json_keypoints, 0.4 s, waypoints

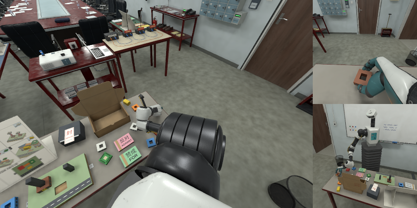R 286 -579 36, 40 -41 -82, -71 -70 0, 44, tips 15 19 124, 23 78 125, 7 78 125, -10 40 61, -21 39 55. Base. Head -65 48. Camera 26 -74 729, 29 -60 -75, -90 -43 0
{"arm": {"points": [237.4, -529.3, 133.8, 308.5, -556.4, 35.7, 263.2, -601.1, 35.9], "thumb": [14.9, 19.1, 124.2], "index": [23.3, 77.7, 125.4], "middle": [6.5, 77.9, 125.0], "ring": [-9.6, 39.6, 60.8], "little": [-20.7, 38.9, 55.0]}, "base": [0.0, 0.0, 0.000], "head": [-1.126, 0.837]}

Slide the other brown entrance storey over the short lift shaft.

{"arm": {"points": [237.4, -529.7, 156.3, 303.3, -561.9, 58.2, 268.4, -596.3, 58.3], "thumb": [16.8, 42.8, 118.3], "index": [22.8, 64.5, 123.5], "middle": [5.6, 66.9, 122.2], "ring": [-9.5, 40.5, 56.9], "little": [-21.0, 40.2, 51.6]}, "base": [0.0, 0.0, -0.001]}
